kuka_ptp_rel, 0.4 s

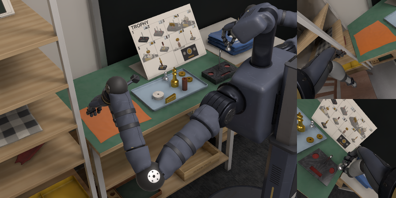R joints 66 93 -56 121 78 -63 30, 460 -405 946, 3 0 -100, 100 4 3, 7, tips 15 34 124, 24 56 125, 6 56 124, -10 43 56, -22 42 51. L joints 5 70 36 119 77 -100 17, 407 453 1009, 0 0 -100, -100 0 0, 96, tips 15 12 123, 21 -106 124, 4 -106 125, -13 -107 122, -28 -104 102. Torso joints 579. Base. Camera -546 1112 1918, 59 -55 -59, -71 -70 -6

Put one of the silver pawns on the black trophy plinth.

R: PTP_REL {A1 -6.86, A2 0.84, A3 -6.58, A4 0.70, A5 -8.94, A6 11.21, A7 4.48}
R: GRIP(0.0)
L: PTP_REL {A1 -0.01, A2 -0.03, A3 0.05, A4 0.03, A5 0.00, A6 -0.04, A7 0.00}
